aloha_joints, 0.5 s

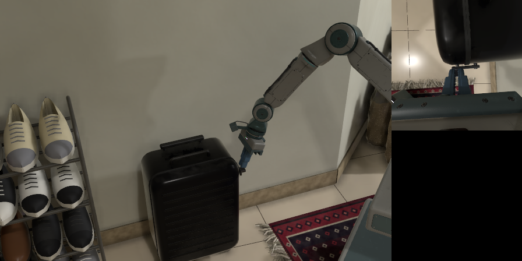R joints 21 57 29 97 -24 20 -33, 646 53 461, 22 24 -94, 75 -66 1, 5. Torso joints 194. Camera 13 1352 1587, 45 -70 -56, -86 -51 -5
[0.359, 0.988, 0.501, 1.687, -0.427, 0.351, -0.575, 0.05, 0.194]

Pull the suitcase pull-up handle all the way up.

[0.552, 1.019, 0.752, 1.565, -0.356, 0.400, -0.749, 0.55, 0.195]
